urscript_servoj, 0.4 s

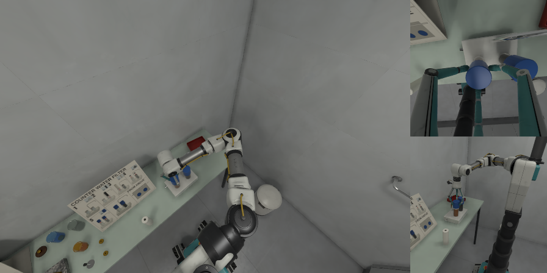R joints 88 45 -102 124 81 -79 -157, 475 -125 959, 0 1 -100, -54 -84 0, 52, tips 0 -33 199, 29 17 199, -28 15 199. Torso joints 449. Base. Camera 39 -51 1966, 47 -37 -80, -62 -79 0
servoj([1.5433, 0.7831, -1.7871, 2.1670, 1.4145, -1.3827, -2.7404])
rq_move(178)
set_thumb([0.000, -0.033, 0.199])
set_index([0.029, 0.017, 0.199])
set_middle([-0.028, 0.015, 0.199])
set_torso([0.449])
set_base([0.000, 0.000, 0.0000])

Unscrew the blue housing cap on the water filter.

servoj([1.5469, 0.7847, -1.7880, 2.1649, 1.4199, -1.3835, -2.8695])
rq_move(170)
set_thumb([0.000, -0.036, 0.199])
set_index([0.031, 0.019, 0.199])
set_middle([-0.031, 0.017, 0.199])
set_base([0.000, 0.000, 0.0001])
